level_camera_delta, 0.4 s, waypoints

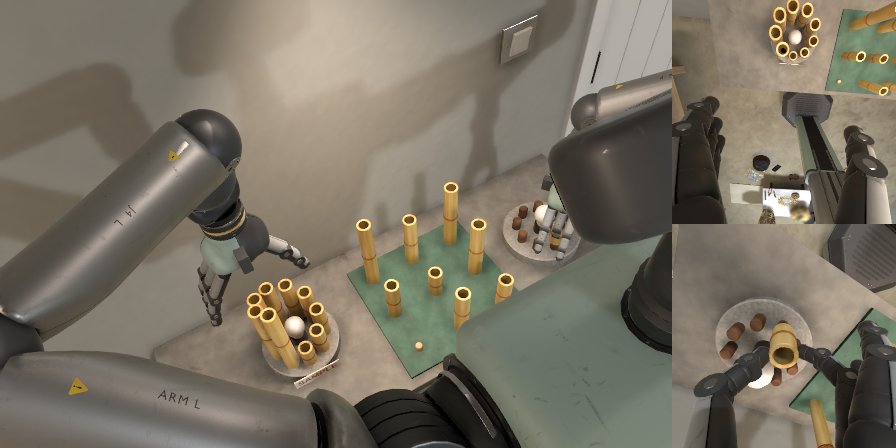R 351 1011 736, -1 100 0, -51 0 -86, 26, tips 0 -23 144, 23 82 144, 0 20 146, -23 82 144. L -222 659 423, 0 100 0, 90 0 45, 126, tips 0 76 145, 23 -74 147, 0 -74 147, -23 -74 147. Base. Camera 1953, -12 78 61, 99 15 0

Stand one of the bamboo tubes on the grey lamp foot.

R501510499500500500485t500510497i500500500m500484495r500500500 L500500500 B500500500
